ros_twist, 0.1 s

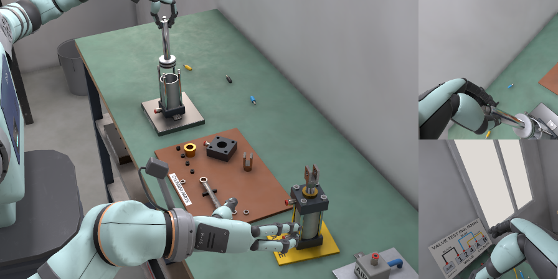R 411 -417 491, 72 57 -39, 63 -77 4, 81, tips 13 -10 103, 18 89 104, 3 90 105. L 446 511 314, 0 0 -100, -99 -15 0, 12, tips 12 -25 104, 19 -50 105, 3 -50 105. Base. Camera 219 -938 1066, 18 76 -62, 97 -25 -3

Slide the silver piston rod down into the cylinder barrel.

right_twist: {linear: {x: -0.004, y: -0.001, z: 0.001}, angular: {x: 0.00, y: 0.00, z: 0.00}}
right_gripper: {position: 0.081}
right_thumb: {thumb_x: 0.000, thumb_y: 0.000, thumb_z: 0.000}
right_index: {index_x: 0.000, index_y: 0.000, index_z: 0.000}
right_middle: {middle_x: 0.000, middle_y: 0.000, middle_z: 0.000}
left_twist: {linear: {x: 0.024, y: 0.013, z: -0.020}, angular: {x: -0.06, y: 0.21, z: 0.00}}
left_gripper: {position: 0.000}
left_thumb: {thumb_x: 0.000, thumb_y: 0.000, thumb_z: 0.000}
left_index: {index_x: 0.000, index_y: 0.000, index_z: 0.000}
left_middle: {middle_x: 0.000, middle_y: 0.000, middle_z: 0.000}
cmd_vel: {linear: {x: 0.000, y: 0.000}, angular: {z: 0.00}}
